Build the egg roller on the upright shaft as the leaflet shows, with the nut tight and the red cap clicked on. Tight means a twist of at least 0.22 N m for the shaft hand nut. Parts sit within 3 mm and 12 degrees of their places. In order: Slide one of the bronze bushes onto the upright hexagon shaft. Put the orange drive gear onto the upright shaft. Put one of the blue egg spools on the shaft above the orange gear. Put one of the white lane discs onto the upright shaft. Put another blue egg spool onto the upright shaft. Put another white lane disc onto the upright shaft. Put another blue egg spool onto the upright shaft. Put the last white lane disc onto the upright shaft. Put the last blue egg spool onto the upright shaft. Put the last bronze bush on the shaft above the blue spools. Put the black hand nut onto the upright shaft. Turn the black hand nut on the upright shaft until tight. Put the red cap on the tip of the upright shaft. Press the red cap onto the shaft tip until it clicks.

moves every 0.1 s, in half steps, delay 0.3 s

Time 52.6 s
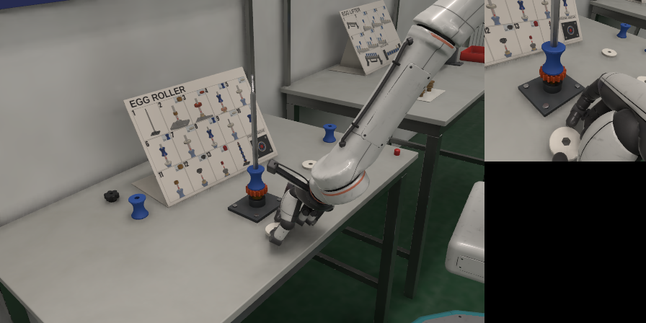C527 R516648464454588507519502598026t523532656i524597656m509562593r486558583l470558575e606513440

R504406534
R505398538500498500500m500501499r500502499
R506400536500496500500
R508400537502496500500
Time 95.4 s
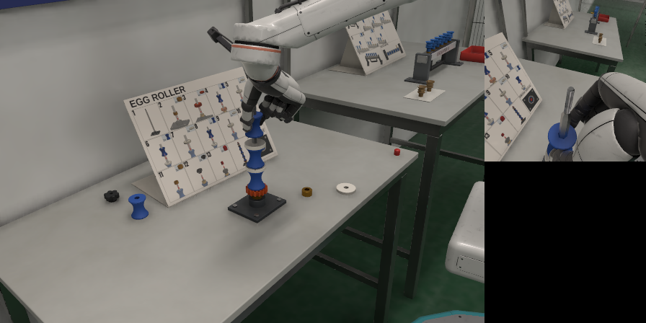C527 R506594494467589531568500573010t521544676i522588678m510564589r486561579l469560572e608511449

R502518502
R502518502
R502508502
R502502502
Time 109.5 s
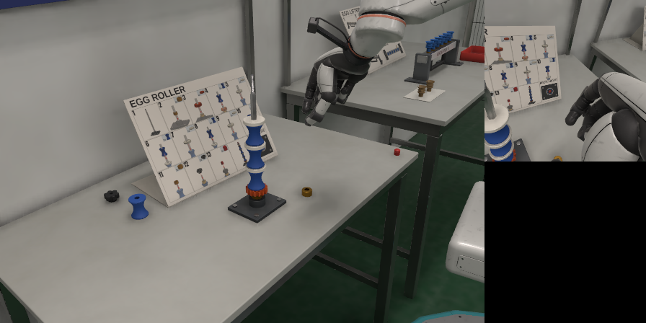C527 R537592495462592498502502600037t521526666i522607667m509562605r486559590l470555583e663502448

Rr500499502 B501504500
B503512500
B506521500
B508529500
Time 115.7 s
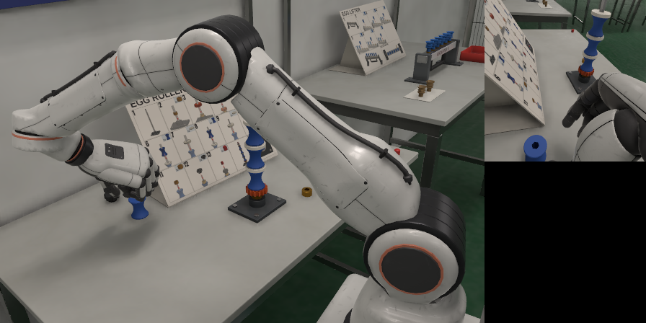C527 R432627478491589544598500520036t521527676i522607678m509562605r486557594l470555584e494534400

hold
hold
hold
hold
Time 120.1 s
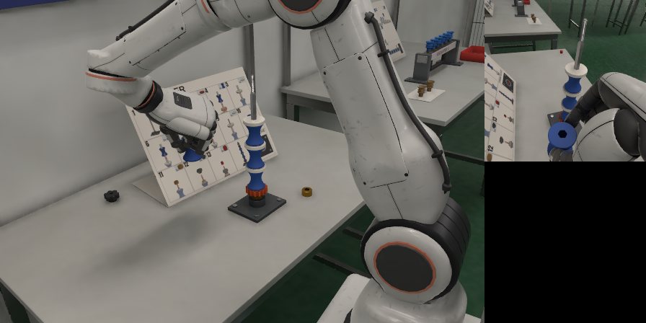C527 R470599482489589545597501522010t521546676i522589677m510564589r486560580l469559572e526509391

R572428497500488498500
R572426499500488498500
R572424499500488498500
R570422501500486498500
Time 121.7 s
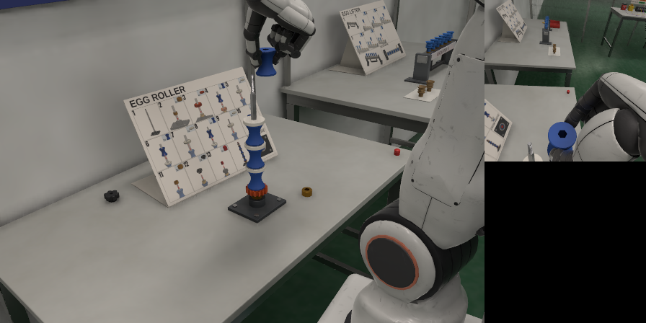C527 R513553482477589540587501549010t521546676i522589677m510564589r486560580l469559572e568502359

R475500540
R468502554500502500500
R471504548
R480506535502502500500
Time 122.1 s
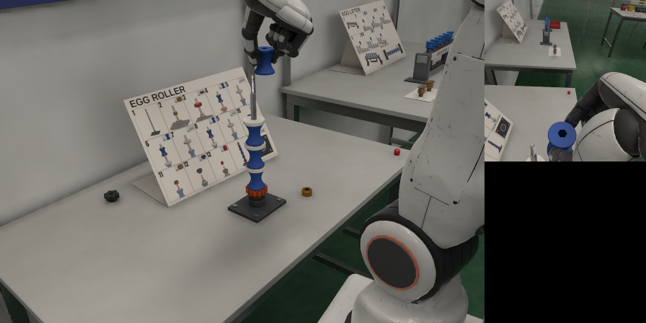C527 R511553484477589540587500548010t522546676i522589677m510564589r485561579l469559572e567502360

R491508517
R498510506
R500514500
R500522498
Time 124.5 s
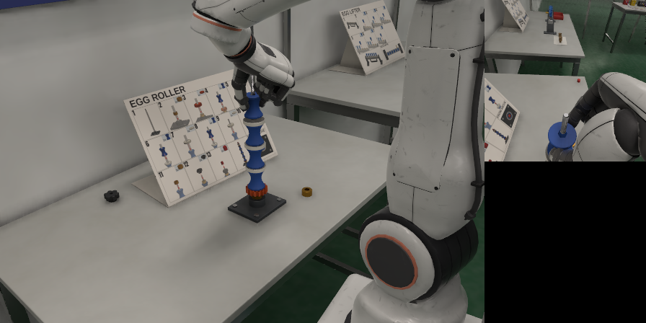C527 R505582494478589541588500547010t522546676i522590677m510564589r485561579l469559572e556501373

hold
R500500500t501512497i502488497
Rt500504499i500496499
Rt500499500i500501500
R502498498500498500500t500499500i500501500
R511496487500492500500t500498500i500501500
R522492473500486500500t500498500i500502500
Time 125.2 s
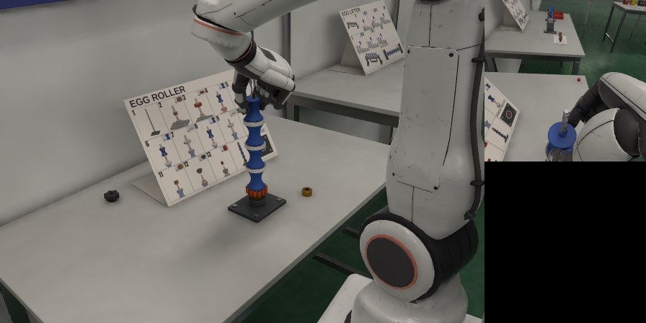C527 R505583494478589541588500547011t522545676i522590678m510564589r485561579l469559572e556501373

R532492468500476500500t500493500i500506500m500499502r500499502l500499502
R540496471500468500500t500496500i500503500m500501505
R550504479498464500500t500493500i500506500m499500507r500498508l501497507
R553510488498464500500i500503500m499498507r500498506l501499504
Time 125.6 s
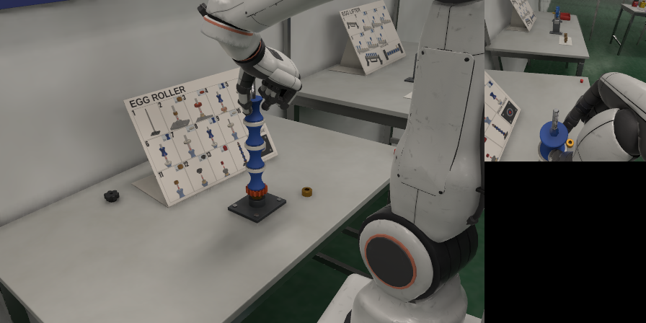C527 R508583490475589539584500554015t522542676i522593678m510564589r485561579l469559572e560501368

R548516499500468500500t500496500m500499505l501498507
R544520507500472498500m500500503r500498505l501499506
R537520511500478498500m500500503l501498504
R531518512500480500500m500500503r500500503l501500502
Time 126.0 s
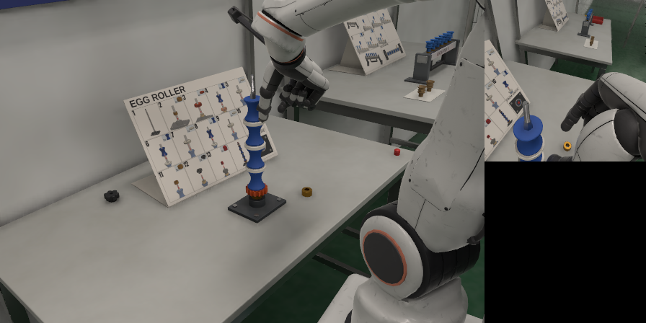C527 R518584486466589529566501575025t521535676i522599678m509563598r486558587l469557578e568503353

R525518514500482500500m500500503r500500503l501500501
R523516514502486498500m500500503r500501502
R519516511502488498500m500500503r500501502
R517514511500490500500
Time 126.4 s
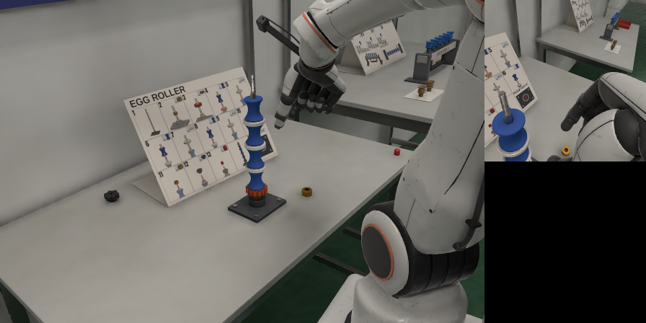C527 R525589488461589522551501586026t521534676i522599678m509562601r486556591l470555584e565504348

R517514513500490500500m500500502
R517512513500490500500
R515512511500490500500
R513512511502490500500
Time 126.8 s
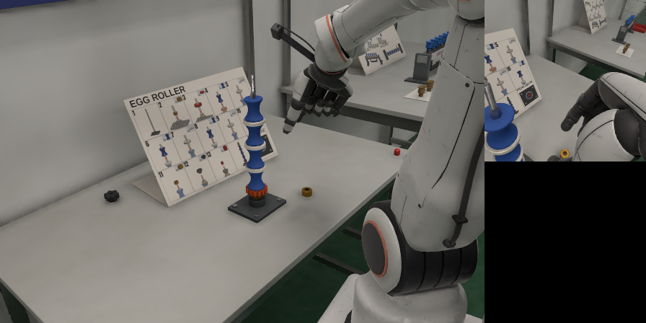C527 R528593491459589518542501591026t521534676i522599678m509562604r486557594l470555584e561503351

R513514509502492500500
R513516509500492500500
R513514511500490500500
R513514513500490498500
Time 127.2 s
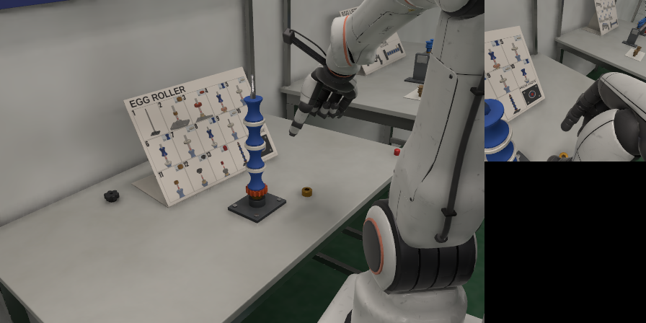C527 R531595493458589515535500594026t521534676i522599678m509562605r486557594l470555584e559502355

R513516513500490498500
R515516513500490500500
R515518513502490500500
R515520515502490500500
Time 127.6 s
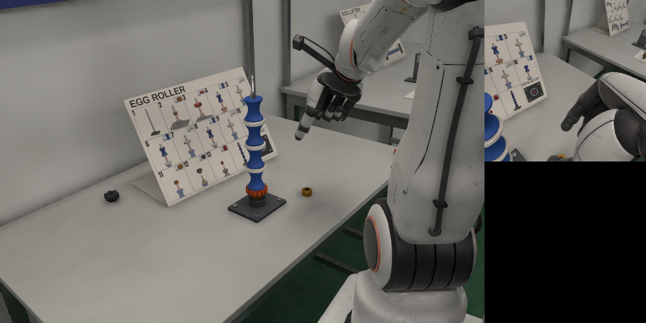C527 R534599496457590512528500596026t521534676i522599678m509562605r486557594l470555584e558501360

R517524517500488500500
R519528517500486500500
R521534519500486500500
R523540522502484500500
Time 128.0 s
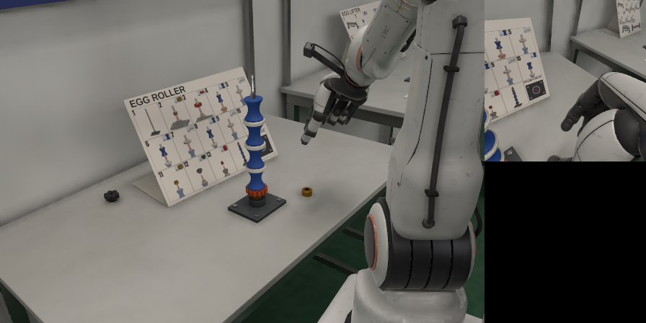C527 R537603499457590508519500598026t521534676i522599678m509562605r486557594l470555584e557501368

R524550524502482498500
R524558524500482498500
R522572524500482500500
R519580519502484500500
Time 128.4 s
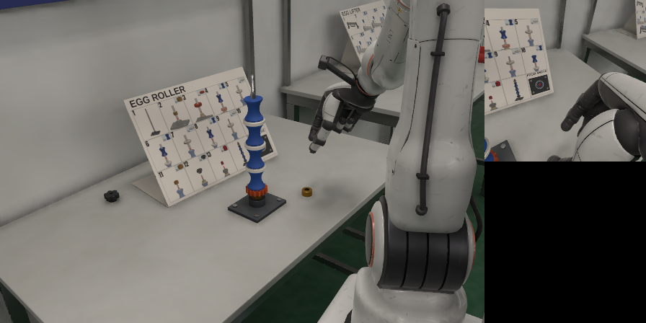C527 R542612504456590503507500600026t521534676i522599678m509562605r486557594l470555584e559501380

R513586513502488498500
R504582506500492498500
R494564502500496500500
R490546497502498500500
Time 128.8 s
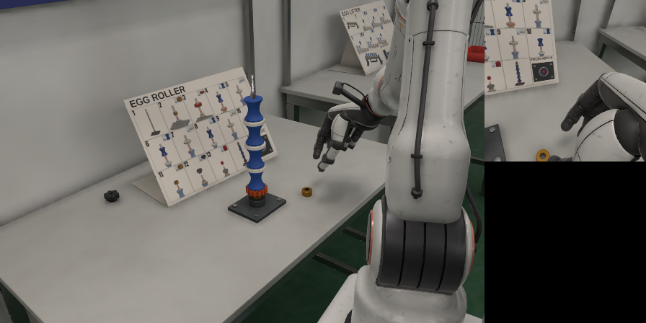C527 R547628508457590497493500600026t521534676i522599678m509562605r486557594l470555584e564505399

R492522495
R496504496
hold
hold
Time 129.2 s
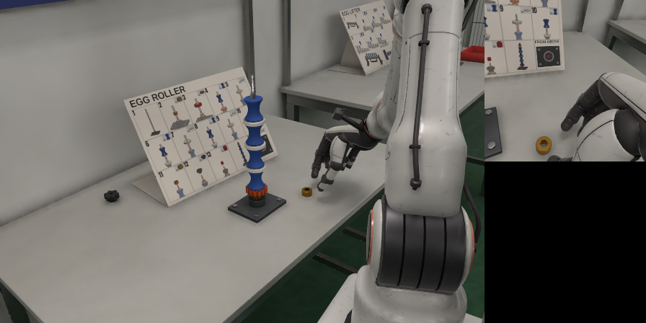C527 R546641509457590495489500599026t521534676i522599678m509562605r486557594l470555584e567510410

hold
hold
hold
R498500498
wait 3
R486512499500508500500
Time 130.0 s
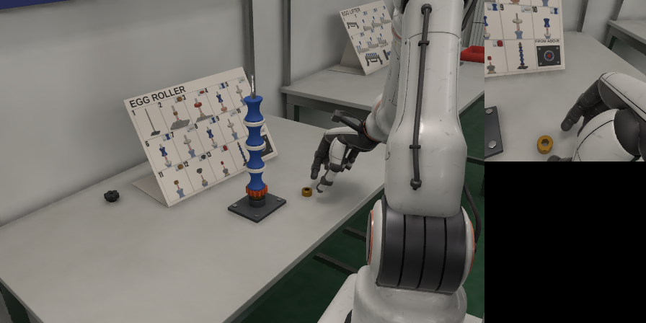C527 R545641509457590495489500599026t521534676i522599678m509562605r486557594l470555584e566510410

R472524498500514500500
R470526496500516500500
R480520497500516498500
R488514495500510498500
R492508497
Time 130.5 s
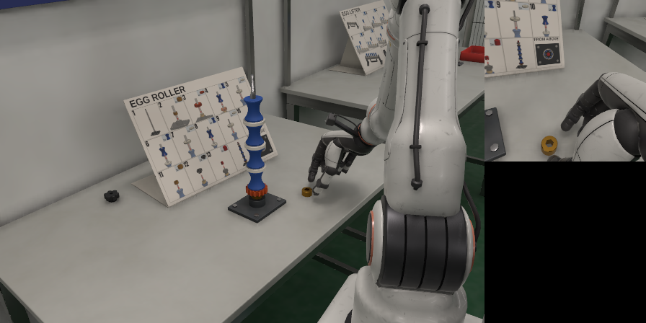C527 R542644509457590497495500600026t521534676i522599678m509562605r486557594l470555584e565510411

hold
hold
R496502498t500501500i500499500
R496500498t500503500i500496500
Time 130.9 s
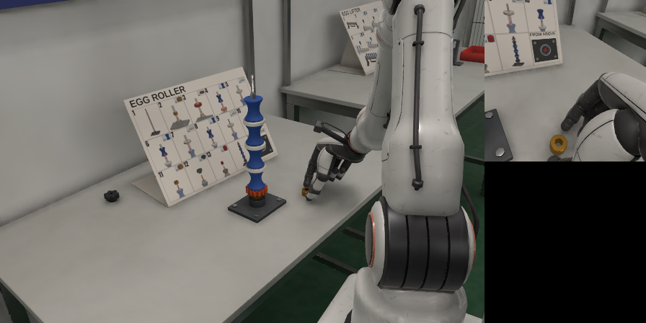C527 R540647509457590500502500600026t521534676i522599678m509562605r486557594l470555584e563510412

R496500498
Rt500503500i500496500
Rt500503500i500496500
hold
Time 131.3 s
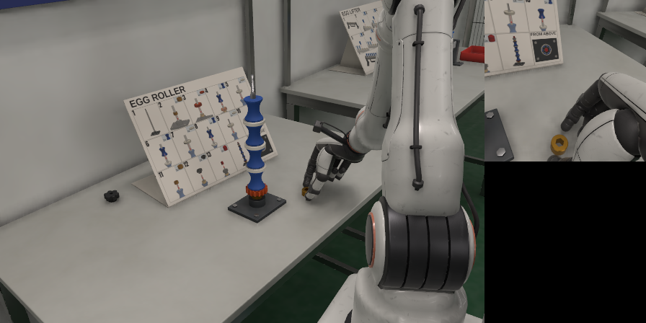C527 R539647508457590500502501600024t521535676i522598678m509562605r486557594l470555584e563510411

Rt500503500i500496500
Rt499504500i499496500
Ri499496500
Rt499504500i500496500
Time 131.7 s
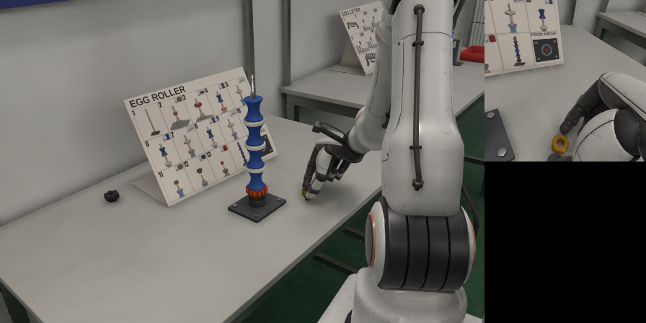C527 R539647508457590500502501600019t522537676i522593678m509562605r486557594l470555584e563510411

Rt499504500i500495500
Rt500505500i501495500
Rt499502500i500500499
Rt500507498i501494498m500500499r500500499l500500499
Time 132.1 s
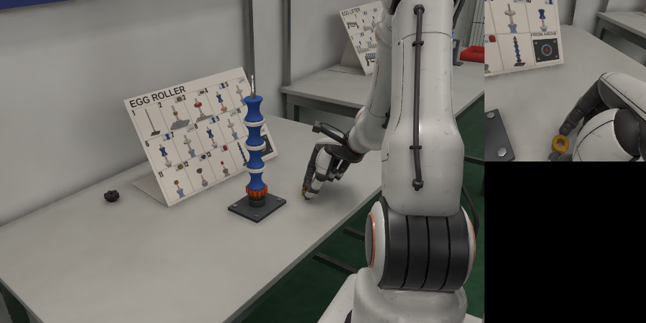C527 R539647508457590500502501600015t522540677i522589678m509562605r486557594l470555584e563510411

Rt500513496i502488496m500499495r500500496l500500497
R500500500t501518495i503483495r500500496l501501496
R500492500m500500495r500500496l501501496
R502482498t501515496i502486496m500500495r500500496l501501496
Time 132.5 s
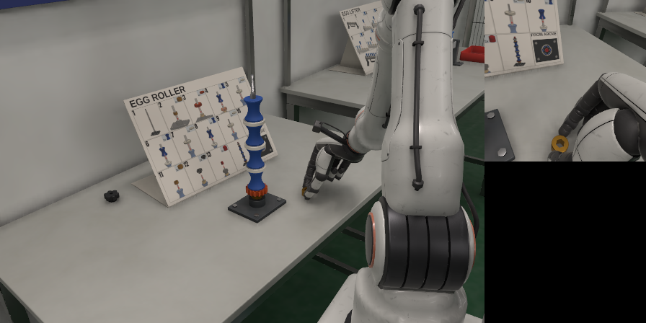C527 R539647508457590500502501600012t522541677i522587678m509562605r486557594l470555584e563510411

R506466496502502500500t501509498i501491498r500501496
R512448495502504500500t500507498i500493498m500500496r500501496l500501497
R519430489500506500500t501508498m500500496r500501496l500501497
R523422486500508500500t501510498i501490497m500500496r500501496l500501497
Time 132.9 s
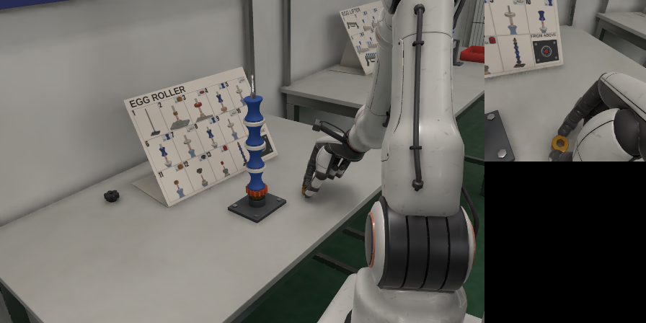C527 R539646509457590500502501600010t522542676i523585678m509562600r486557589l470556580e563510410

R523418486500508500500t502512497i502489496m500500496r499501496l500501497
R519422487498508500500t502514497i502487496m500501496r499501497
R517424489498510500500t502515496i502486495r499502498l500501498
R515428489498510500500t502517496i503484495m500502498
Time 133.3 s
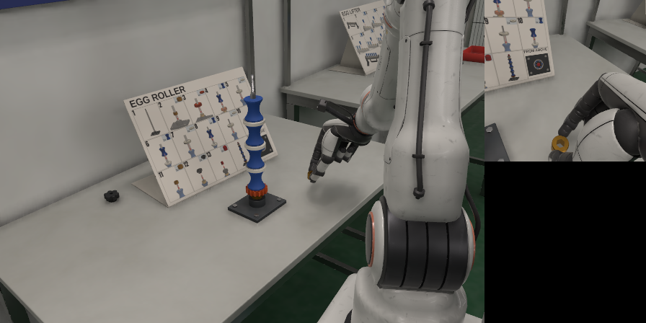C527 R543632507457590504507499600011t522542676i522586678m510562593r486558583l470558575e562505397

R515428491498510500500r500502499
R515430493498512500500
R513428493500512500500i502484495
R511430493500512500500
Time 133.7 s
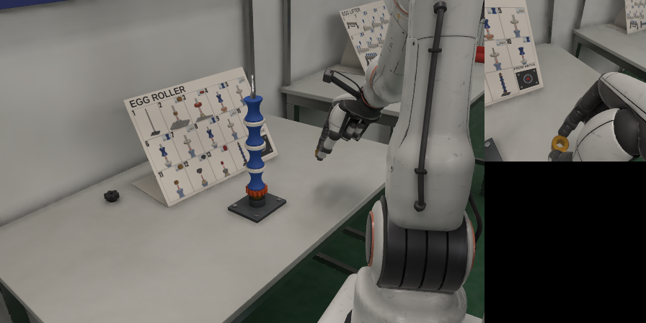C527 R547615504458590507515500599011t522542676i522585678m510564589r485560580l469559572e560501382

R510430495498514500500
R510430495498516500500
R510430495498516498500
R510430495498516498500
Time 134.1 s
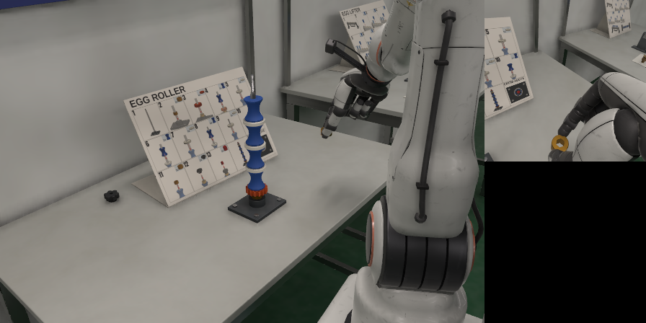C527 R550600503458590511525499597011t522543676i523586678m510564589r486561579l469559572e557501371

R508426495500518500500
R507426492500518500500
R505424492500520500500
R501426492498520500500
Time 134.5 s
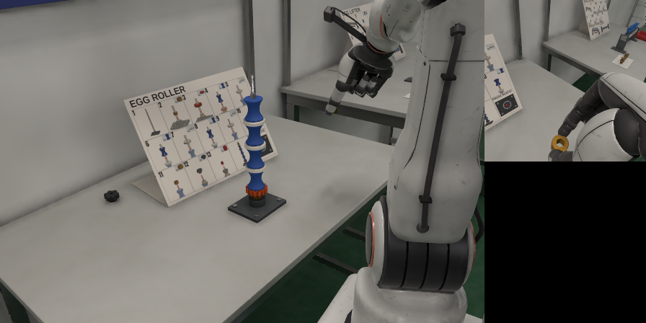C527 R553585502460590516537500593011t522543676i523586678m510564589r486561579l469559572e556501361

R493426489498522498500
R487426485498524498500
R479430483498524500500
R469440480498522500500
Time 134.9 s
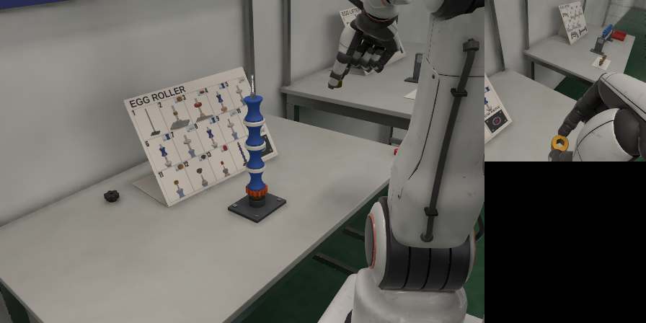C527 R554569501462590522551500586011t522543676i523586678m510564589r486561579l469559572e556502353

R455452477498524500500
R446464474500524500500
R440482474500524500500
R432494473498526500500
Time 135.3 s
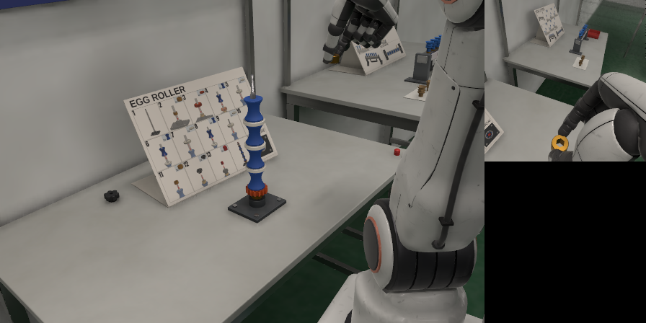C527 R550555497467590528566500575011t522543676i523586678m510564589r486561579l469559572e559504348

R424504471498530500500
R418512470498534502500
R416520470498536502500
R418524472496534500500
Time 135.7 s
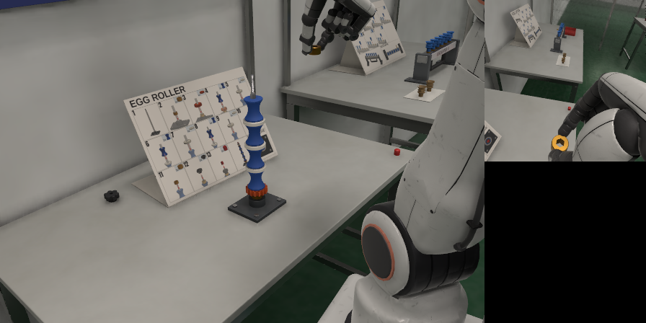C527 R538550491474590535580499560011t522543676i523586678m510564589r486561579l469559572e566504349

R425524477496532502500
R433522479496530502500t503516496
R447518484496518502500
R457512489498506502500
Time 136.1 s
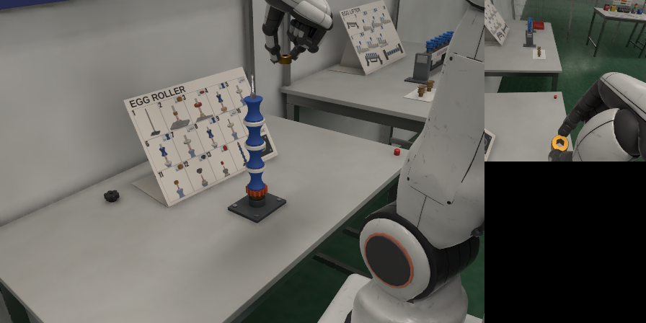C527 R521553485485590541593499537011t522543676i523586678m510564589r486561579l469559572e566502361

R476506492
hold
hold
hold
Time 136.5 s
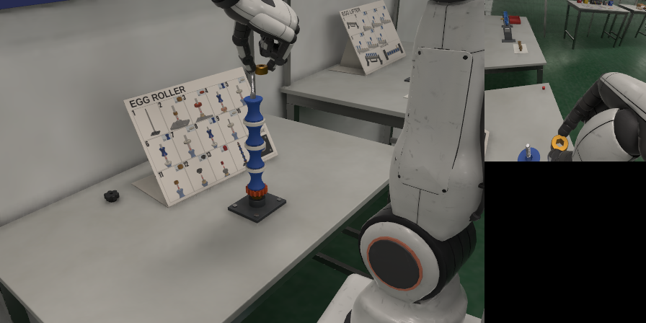C527 R510557481491590542598500522011t523543676i523586678m510564589r486561579l469559572e558501371

hold
hold
hold
hold
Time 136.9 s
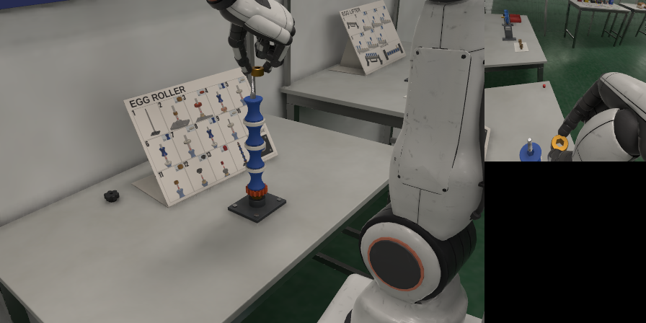C527 R509557481490590542597500522011t523543676i523586678m510564589r486561579l469559572e558501371

R496500530
R490500559
R488504561
R491504545
R494506526
R497510512
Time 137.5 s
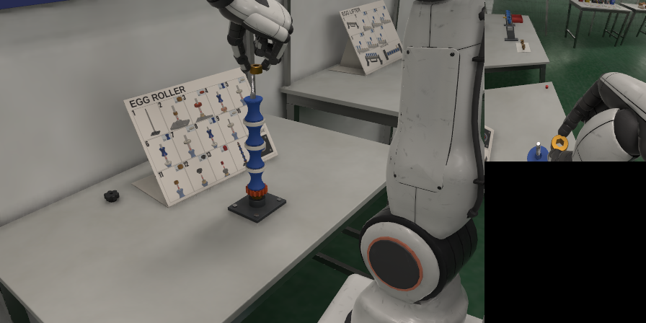C527 R507557487490590541597500522011t523543676i523586678m510564589r486561579l469559572e554501375

R500514504
R502520500
R502528498
R500532498
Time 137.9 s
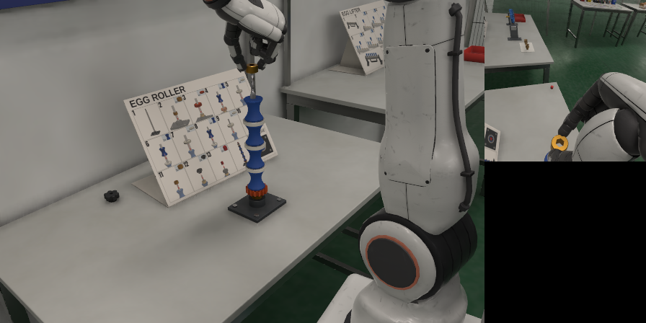C527 R506559494490591541597500522011t523543676i523586678m510564589r486561579l469559572e550501380

R500534498
R502534500
R502532498
R500528498
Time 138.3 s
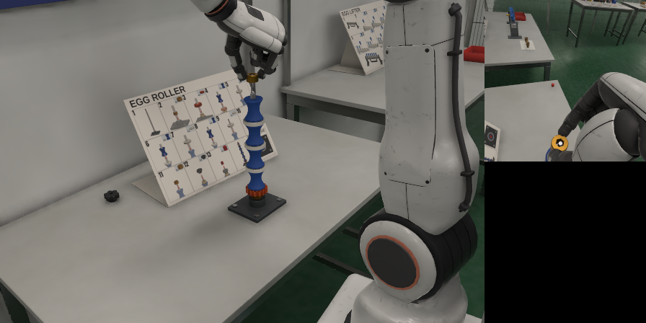C527 R506565494490590542597500522011t523543676i523586678m510564589r486561579l469559572e550501380

R500520498
R502512500
hold
hold
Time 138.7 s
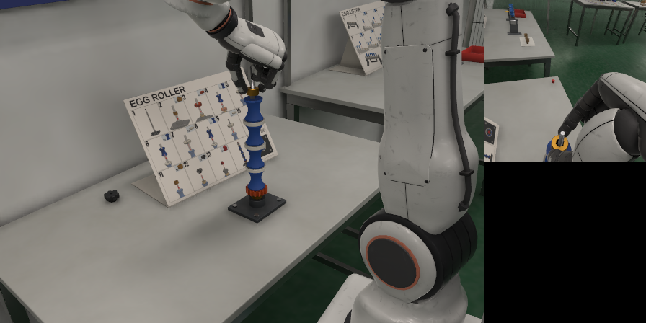C527 R506572494490590542597500522011t523543676i523586678m510564589r486561579l469559572e549501380

hold
Rt501508498i501492498
R500500500t501500500i500499500
Rt500499500i500501500
R500498496t500499500i500501500
R502492474t500498500i500502500
R500488446500498500500t500497500i500502500
R475490428502496500500t499492500i499510500m500497504r500498505l501498504
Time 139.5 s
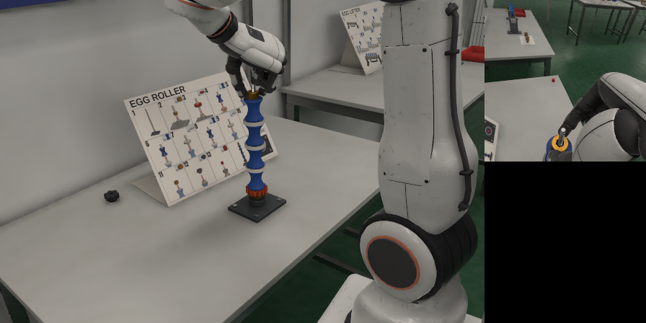C527 R506574494490590542597500522013t523541677i522587678m510564589r486561579l469559572e549501380

R445502426502494500500t499489500i499514500m500499505
R420520442500494500500t499493500m499499511r500496506l501498508
R408536464500494500500r500498507l501498506
R403548479498492500500m499500508r500499506l500500504
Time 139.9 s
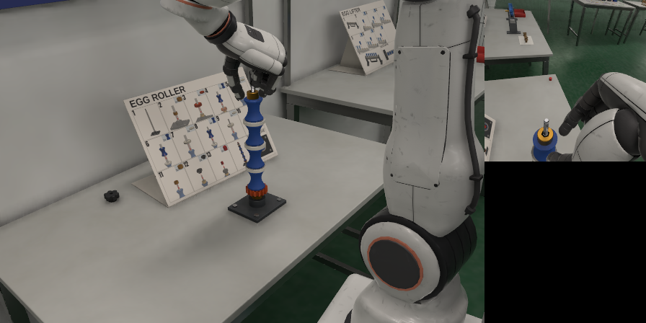C527 R505572486490590542597500523017t523538677i522590678m510564589r486561580l469559572e554501375

R403550487498490502500m500500503r500501505l500500502
R404552493500488504500m500500503r500500503l500500503
R406554498502486504500m500500503r500500503
R408554500502486502500
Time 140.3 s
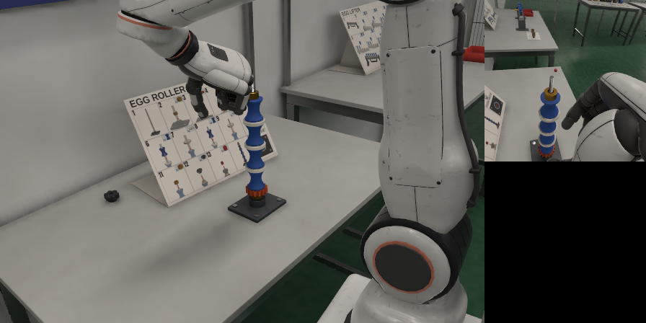C527 R485579475488590543596499528032t521530677i522603678m509562601r486557590l469556581e546502379

R408554504500486502500l501500501
R409554508500484504500
R411556512502482504500
R413558516502482504500
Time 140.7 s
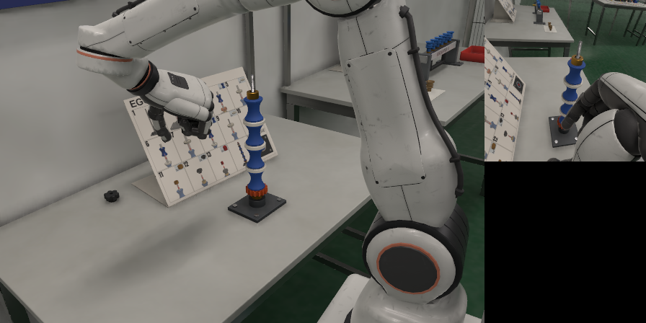C527 R464591474485589543593499536032t521530677i522604678m509562605r486557594l469556584e532506385

R414562522502482504500
R420562529502480504500
R423564535502480504500
R429564543502478504500
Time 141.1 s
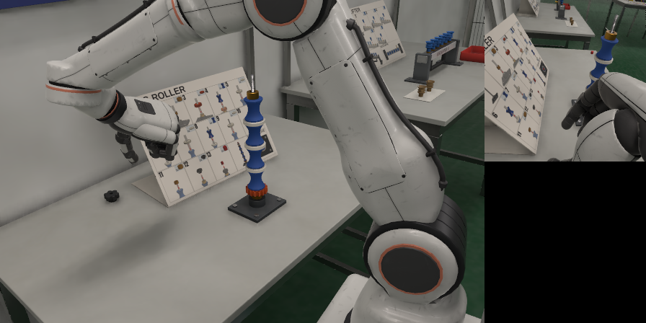C527 R444603476479589541589499546032t521530677i522604678m509562605r486557594l470556585e517513390

R436566552502478502500
R444568562502476502500
R453566567502476504500
R465562570502476504500
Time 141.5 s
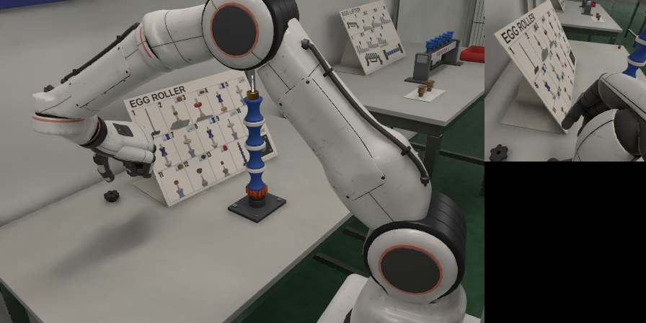C527 R426618483473588538581499558032t521530677i522604678m509562605r486557594l470556585e505522396

R476552564502480504500
R484542551502488504500
R490530535502494504500
R495514520
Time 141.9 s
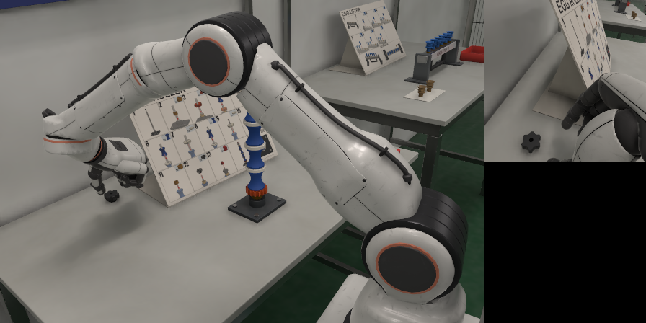C527 R415633497467588533570499571032t521530677i522604678m509562605r486557594l470556585e497533405

hold
hold
hold
hold
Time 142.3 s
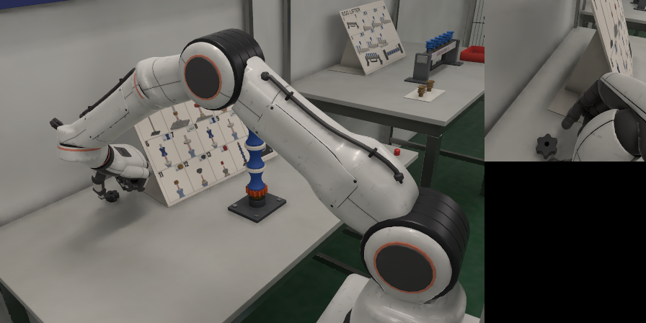C527 R411640505464588531566500575032t521530677i522604678m509562605r486557594l470556585e495539409

hold
R497506508500484500500
R495514518500468500500
R495516520500462500500
R493516514500464500500t500503500i500496500
